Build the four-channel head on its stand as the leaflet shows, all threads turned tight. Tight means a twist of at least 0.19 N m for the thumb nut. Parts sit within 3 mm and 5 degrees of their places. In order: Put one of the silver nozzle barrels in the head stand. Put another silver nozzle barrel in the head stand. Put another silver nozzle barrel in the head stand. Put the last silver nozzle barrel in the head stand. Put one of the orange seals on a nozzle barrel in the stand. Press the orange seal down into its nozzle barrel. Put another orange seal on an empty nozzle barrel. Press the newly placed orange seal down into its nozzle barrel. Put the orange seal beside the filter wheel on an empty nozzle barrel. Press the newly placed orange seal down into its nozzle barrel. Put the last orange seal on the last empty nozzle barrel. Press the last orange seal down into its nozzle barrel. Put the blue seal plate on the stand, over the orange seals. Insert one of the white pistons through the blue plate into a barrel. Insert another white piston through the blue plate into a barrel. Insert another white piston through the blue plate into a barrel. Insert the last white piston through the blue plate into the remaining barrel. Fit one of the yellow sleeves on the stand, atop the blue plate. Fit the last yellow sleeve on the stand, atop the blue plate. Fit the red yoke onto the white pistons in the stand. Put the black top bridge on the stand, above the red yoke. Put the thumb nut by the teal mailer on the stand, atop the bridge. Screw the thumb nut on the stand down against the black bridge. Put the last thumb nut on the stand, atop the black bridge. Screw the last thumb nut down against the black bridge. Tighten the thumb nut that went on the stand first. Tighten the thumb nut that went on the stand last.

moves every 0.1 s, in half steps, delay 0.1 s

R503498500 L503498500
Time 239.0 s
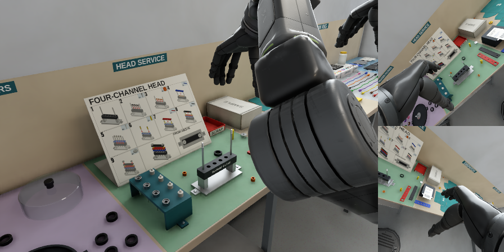C524 R616531443500600500454500589096t515488623i521606624m504606625r487607622l472604602e697513443 L529542401500600500546500411096t515512623i521394624m504394625r487393622l472396602e529529309

B500503502
B502512507
B503524514
B504536520
B505545526
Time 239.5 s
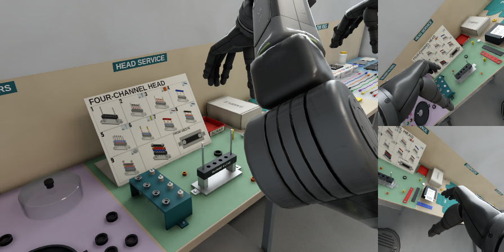C524 R609531441500600500452500588096t515488623i521606624m504606625r487607622l472604602e691513442 L523542396500600500548500412096t515512623i521394624m504394625r487393622l472396602e525529305

B506552530
B506556533
B506558533
B506556532
B506551530
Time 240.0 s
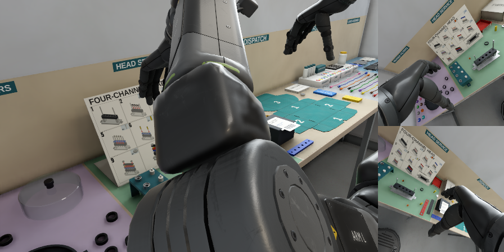C524 R571531424500600500442500582096t515488623i521606624m504606625r487607622l472604602e655513436 L490542370500600500558500418096t515512623i521394624m504394625r487393622l472396602e506529282

B505544526
R508500504 B504535520
B503524514
B502513508
hold
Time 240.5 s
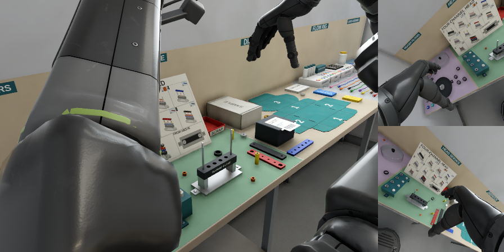C524 R547531411501600500436500577096t515488623i521606624m504606625r487607622l472604602e628514430 L471542350501600500564500423096t515512623i521394624m504394625r487393622l472396602e493528262

hold
hold
hold
hold
hold
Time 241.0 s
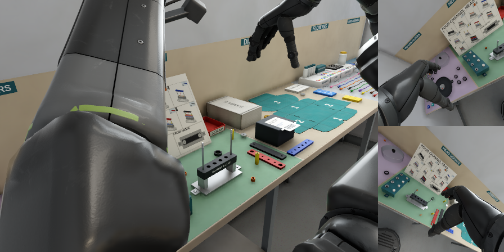C524 R547531411500600500436500577096t515488623i521606624m504606625r487607622l472604602e626513429 L472542350500600500564500423096t515512623i521394624m504394625r487393622l472396602e492529261

hold
hold
hold
hold
hold
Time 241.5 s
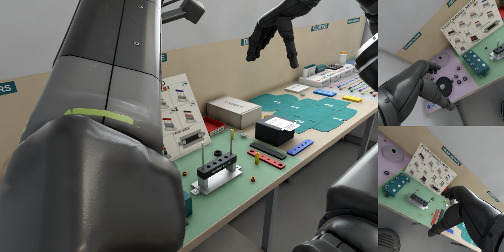C524 R547531411500600500436500577096t515488623i521606624m504606625r487607622l472604602e626513429 L471542350500600500564500423096t515512623i521394624m504394625r487393622l472396602e492529261

E490497
E465489
E436481
E417475
E418475
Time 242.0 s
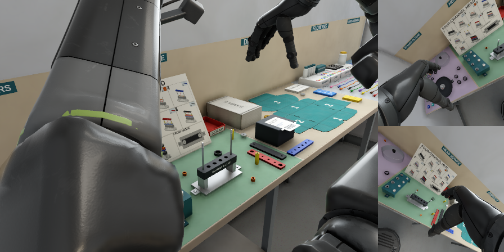C524 R547531411500600500436500577096t515488623i521606624m504606625r487607622l472604602e626513429 L471542350500600500564500423096t515512623i521394624m504394625r487393622l472396602e492529261

E441482
hold
hold
hold
hold
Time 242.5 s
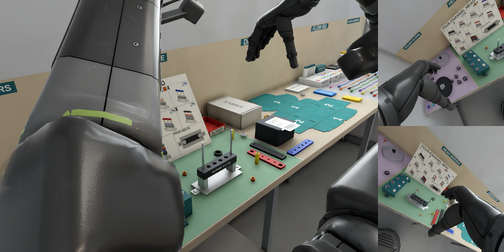C524 R547531411500600500436500577096t515488623i521606624m504606625r487607622l472604602e626513429 L471542350500600500564500423096t515512623i521394624m504394625r487393622l472396602e492529261

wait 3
Li499500500m500504500
Li498500500m500524497r500516501l500505502
Li496500500m501551480r500543492l502529507
Li495500500m502555456r502562465l506558491
Lm502534456r503548448l507559463
Lm501512473l505533455
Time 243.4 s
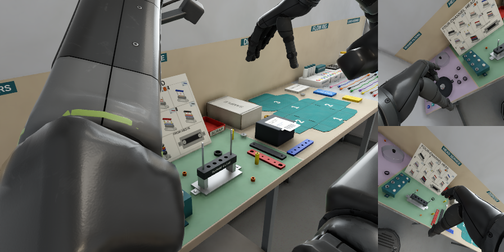C524 R547531411500600500436500577096t515488623i521606624m504606625r487607622l472604602e626513429 L471542350500600500564500423078t515512623i517394624m505444605r488438612l474428608e492529261

Ll501507466
Lm500501495l500500489
Lr500500495l500500495
L502498501
L498498496500498500500
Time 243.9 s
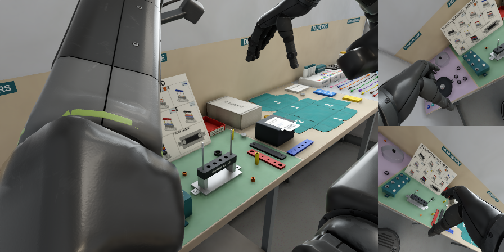C524 R547531411500600500436500577096t515488623i521606624m504606625r487607622l472604602e626513429 L471542350500600500564500423071t515512623i515396624m506456575r490460569l479462562e492529261

L493500490503496500500
L488500482504494498500e502514484
L485502477505492496500e505516479
L481504472505492496500e506520475
L475508465508490496500e502530470
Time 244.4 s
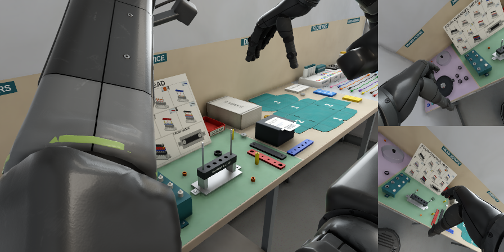C524 R547531411500600500436500577096t515488623i521606624m504606625r487607622l472604602e626513429 L469543347502600502567501426071t515512623i515396624m506456574r490460566l478461560e492531258

L473512462508488496500e500536468
L472518460509488494500e500542468
L472522460510488493500e498548469
L471528462510490490500e496552470
L471532465510490490500e492556473
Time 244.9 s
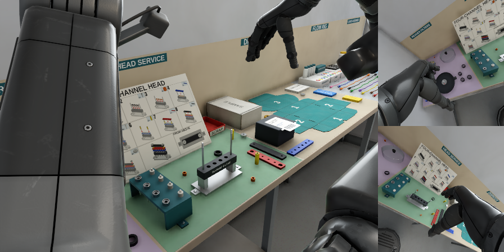C524 R547531411500600500436500577096t515488623i521606624m504606625r487607622l472604602e626514429 L462547337506599511574503433071t515512623i515396624m506456574r490460566l478461560e492541251

L474538471510492490500e489560477
L477540481510494490500e484564484
L480546491509498487500e481566492
L483548500508500489500
L488546514508504489500e473562508
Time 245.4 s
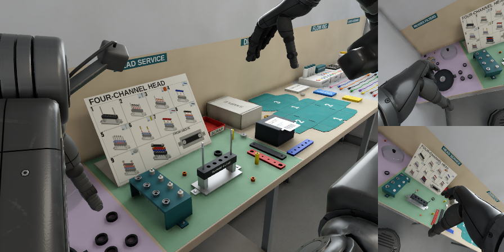C524 R547531411500600500436500577096t515488623i521606624m504606625r487607622l472604602e626514429 L455557331515597521578501437071t515512623i515396624m506456574r490460566l478461560e489556246

L494544525507506490500e468558517
L499542536506508492500e464552526
L504538547502512494500e461548534
L510530556500514497500e461536541
L516526560498516499500e460530545
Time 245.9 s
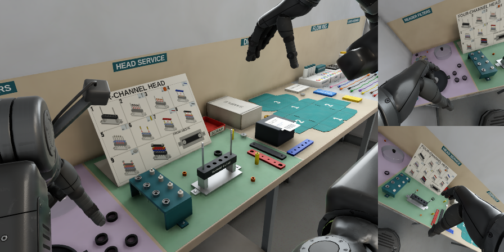C524 R547531411500600500436500577096t515488623i521606624m504606625r487607622l472604602e626513429 L454568338524594525574499433071t515512623i515396624m506456574r490460566l478461560e481570251

Re500498500 L521518564499516502500e464518548
L525512565497516505500e463506549
Re498500499 L530506568494516508500e466496555
L533502568493518510500e466488555
L532498559492516511500e471482551
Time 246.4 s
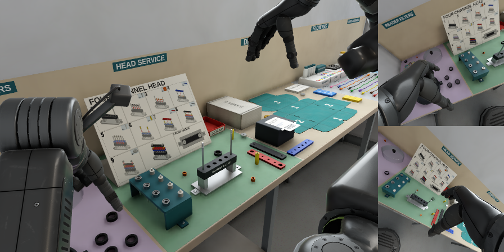C524 R547531411500600500436500577096t515488623i521606624m504606625r487607622l472604602e626513429 L459573353526595519564498423071t515512623i515396624m506456574r490460566l478461560e471574263

L532494552492514514500e478474545
L531494546491512516500e481470541
L528492540491510516500e486468537
Re500498500 L526490536491508516500e490466535
L522490531491508516500e495464531
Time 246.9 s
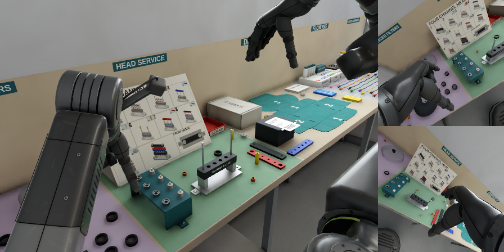C524 R547531411500600500436500577096t515488623i521606624m504606625r487607622l472604602e626513429 L465572365516598509555499416071t515512623i515396624m506456574r490460566l478461560e466568275

L520492524491506516500e497466525
L516490519492504514500e499470519
L514490515495504511500e500474517
L512492511496502509500e500482514
L509492509497502508500e501484513
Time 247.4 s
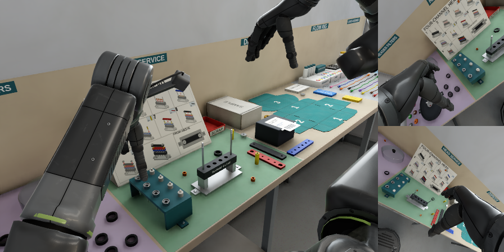C524 R547531411500600500436500577096t515488623i521606624m504606625r487607622l472604602e626513429 L469571371504600502551499414071t515512623i515396624m506456574r490460566l478461560e465560281

L508494506498500506500e501488506
L505496503
hold
hold
hold
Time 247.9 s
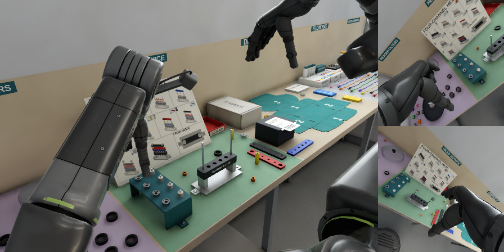C524 R547531411500600500436500577096t515488623i521606624m504606625r487607622l472604602e626513429 L470570372500600500551500414071t515512623i515396624m506456574r490460566l478461560e465557283

hold
hold
L504496501
hold
L504494501
L504496501
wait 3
Ri499500500m500495500r500499500
Ri497500500m500471496r500482501l500495503
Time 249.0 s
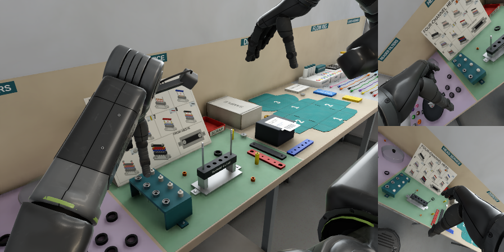C524 R547531411500600500436500577096t515488623i521606624m504606625r487607622l472604602e626513429 L470570372500600500551500414071t515512623i515396624m506456574r490460566l478461560e465557283

Ri495500500m501446477r501452490l503467506
Ri495500500m502447460r502437461l507440489
Rm502468455r502456449l507442460
Rr501482461l502470454
Rr501498480l500494469
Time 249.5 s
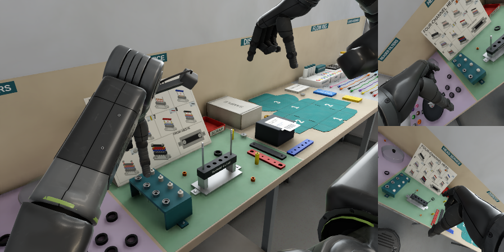C524 R547531411500600500436500577072t515488623i515605624m506545587r489542587l478544592e626513429 L470570372500600500551500414071t515512623i515396624m506456574r490460566l478461560e465557283

Rl501502489
Rm500500499r500500495l501500496
Rr500500498
Rl500500499
hold
R501500496496500502500
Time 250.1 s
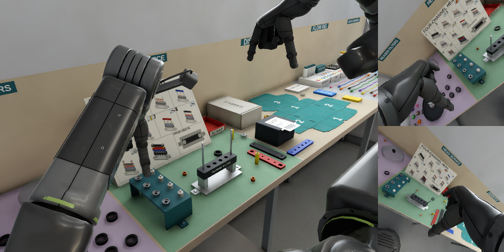C524 R547531411500600500436500577072t515488623i515605624m506544575r490540566l479539560e626513429 L470570372500600500551500414071t515512623i515396624m506456574r490460566l478461560e465557283

R496502492492500504500
R493506485485498507500
R488508479480498511500e507508507
R485510472474498513500e510508507
R483508466467498516500e510510510
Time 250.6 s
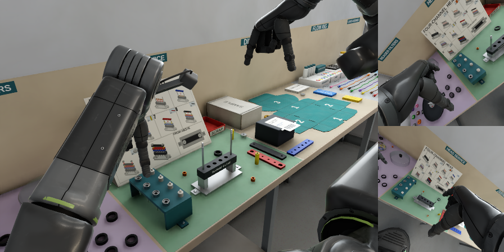C524 R544532407495599489435505576072t515488623i515605624m506544575r490540566l479539560e626514430 L470570372500600500551500414071t515512623i515396624m506456574r490460566l478461560e465557283

R480506456457498519500e510512514
R478502448450500519500e510514517
R479496443445504519500e509516519
R480488439435506520500e512520521
R481478437427508520500e515522520 L503498500
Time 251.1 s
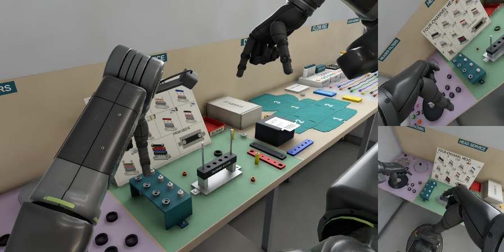C524 R537533394480585452433524570072t515488623i515605624m506544575r490540566l479539560e628517433 L470570372500600500551500414071t515512623i515396624m506456574r490460566l478461560e465557283

R482466438418510518500e517524522
R484452442411512515500e515526523
R489436450401516511500e517528524
R490424466395518506500e520530524
R490414486390520503500e520530524
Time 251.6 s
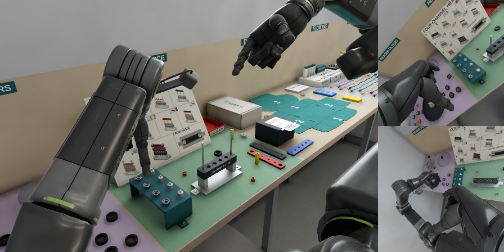C524 R532520378464528411435561545072t515488623i515605624m506544575r490540566l479539560e632523438 L470570372500600500551500414071t515512623i515396624m506456574r490460566l478461560e465557283

R490408510385522499500e520532524
R491404533379524495500e523534523
R492412560374522491500e524536522
R491422589369522488500
R489440615368522485500
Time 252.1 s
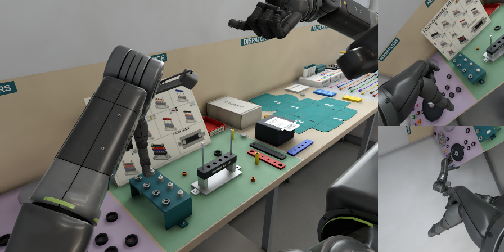C524 R528494386447444437441578481072t515488623i515605624m506544575r490540566l479539560e637530444 L470570372500600500551500414071t515512623i515396624m506456574r490460566l478461560e465558283

R492460636365524483500
R495488649367524484500
R500516659367526484500
R504548664368526485500
R513576659370528486500
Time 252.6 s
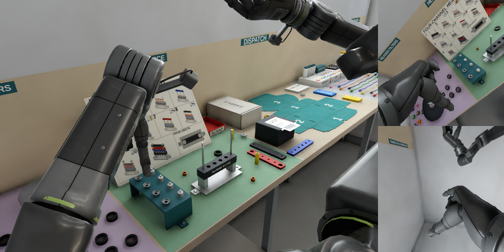C524 R526490425433433531438528426072t515488623i515605624m506544575r490540566l479539560e643539448 L470570372500600500551500414071t515512623i515396624m506456574r490460566l478461560e465557283

R520602652372532487500
R533618634376534488500
R548626620377538491500
R562622600381540494500
R569614579389540495500
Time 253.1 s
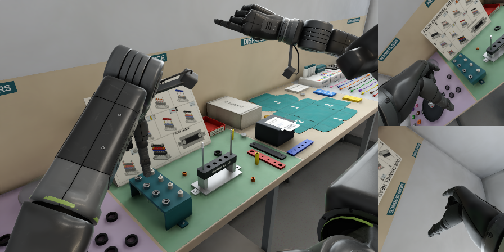C524 R533520462448509585419462455072t515488623i515605624m506544575r490540566l479539560e650547450 L470570372500600500551500414071t515512623i515396624m506456574r490460566l478461560e465558283

R572606554396538495500
R571600531404538493500
R571594514411536491500
R568586497421534491500
R566576486429530489500
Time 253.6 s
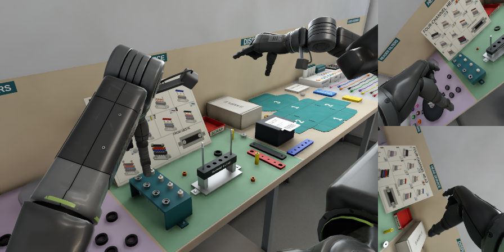C524 R552549471475577559413455521072t515488623i515605624m506544575r490540566l479539560e656552449 L470570372500600500551500414071t515512623i515396624m506456574r490460566l478461560e465558283

R562566478436528487500e513514499
R557554474443524487500e510514500
R551546473450522487500e513514499
R547536472459518488500e510508497
R540526475466516488500e504510501
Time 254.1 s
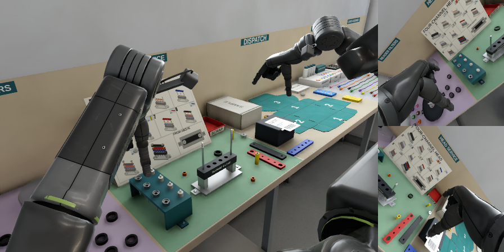C524 R567566464493598518419484556072t515488623i515605624m506544575r490540566l479539560e660556449 L470570372500600500551500414071t515512623i515396624m506456574r490460566l478461560e465557283

R531518478475512490500e506504499
R523514485481508492500e504500498
R515508489489506495500e503502500
R509502494494502498500
hold
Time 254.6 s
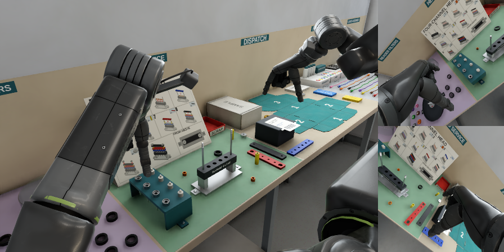C524 R573570459500600501423499564072t515488623i515605624m506544575r490540566l479539560e662557448 L470569372500600500551500414071t515512623i515396624m506456574r490460566l478461560e465558283

R501498498
R500498500500500500500
hold
R501498498
hold
R502496497
R502494497
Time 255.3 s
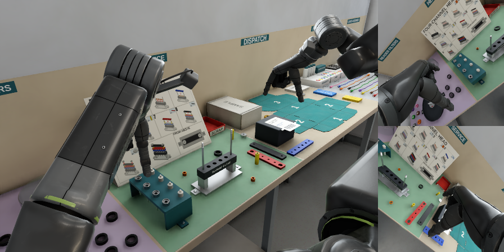C524 R573570459500600500423500564072t515488623i515605624m506544575r490540566l479539560e662558449 L470570372500600500551500414071t515512623i515396624m506456574r490460566l478461560e465557283

hold
hold
R501498498
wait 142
L502500501500502500500i500501500
L498508513500504500500t500494501i500506501
L492520531501506498500t500489502i500511501
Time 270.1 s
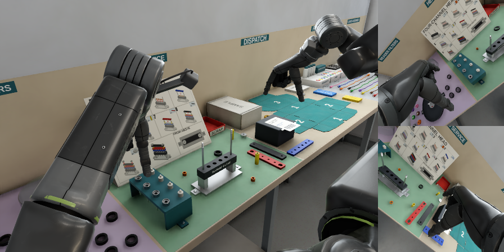C524 R573569459500600500423500564072t515488623i515605624m506544575r490540566l479539560e662558449 L470570372500600500550500413070t515512623i515399625m506456574r490460566l478461560e465557283

L486538554501512498500t500488501i500509500
L481554572501516496500t500489499
L478562583501518496500t500490493i500507490e487514550
L478566587502518497500t500489486i500509485e487514552
L479568588504518498500t501489484i501510483e490518556
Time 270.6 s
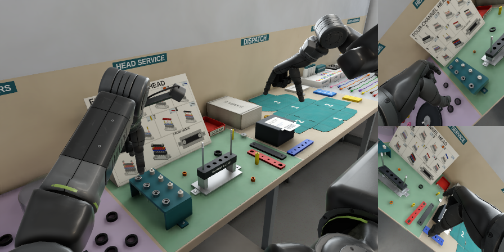C524 R573570459500600500423500564072t515488623i515605624m506544575r490540566l479539560e662558449 L466582388503600500540499408043t515493621i515415622m506456574r490460566l478461560e463560291

L478570587503518495500t501490488i501509490e490522562
L477572584503518495500t501488494i501510496
L479572581503518495500t500496499i500502500m500500499l501500499
L482574571504516498500t500499499i500502499m500501500l501500500
L487572557504512498500t500499500i500503500
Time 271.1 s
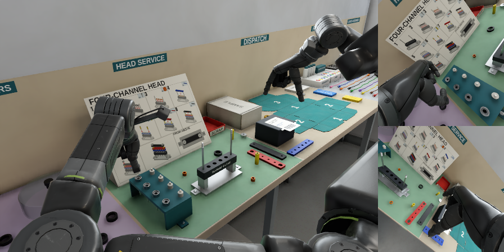C524 R573570459500600500423500564072t515488623i515605624m506544575r490540566l479539560e662558449 L461600410508600501525499403023t517479607i516427608m506456574r490460566l479461559e461565307

L491560533503508500500t500497499
L496544512
L500522500t500497499i500504499
Lt501491498i502509496m500500497r500499498l500499498
Lt500501500i500500499m500499500r500499500l500499500
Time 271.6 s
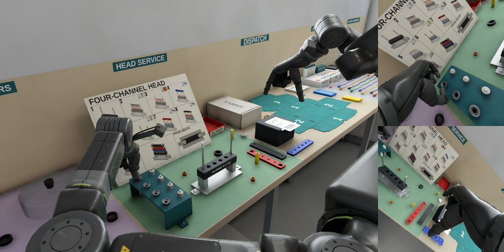C524 R573569459500600500423500564072t515488623i515605624m506544575r490540566l479539560e662558449 L459611416508600502520500402016t517476606i517432608m506457574r490460566l479461559e460572313

Lt500501501i499497501l500500501
Lm500500502r500500501
Lm500500501
Li500499500
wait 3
L500498497
L498498496
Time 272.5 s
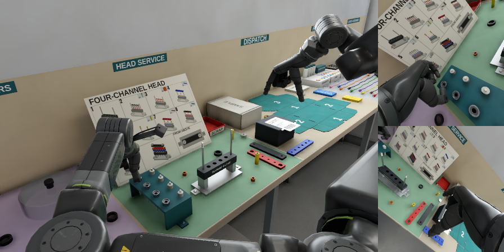C524 R573570459500600500423500564072t515488623i515605624m506544575r490540566l479539560e662558449 L459611416508600502520500402017t517475607i517430608m506456575r490460566l479461560e460572313

hold
hold
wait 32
L501510498
L501520498
L500526497
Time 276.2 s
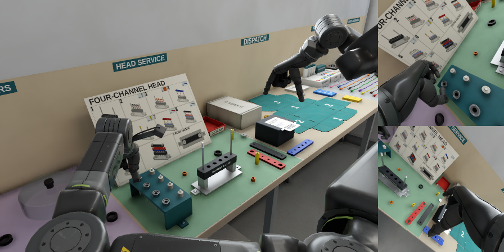C524 R573570459500600500423500564072t515488623i515605624m506544575r490540566l479539560e662558449 L459612416508600502520500402017t517475607i517430608m506456575r490460566l479461560e460572313

L500522497e500502500
L501514498
L501504498
hold
hold
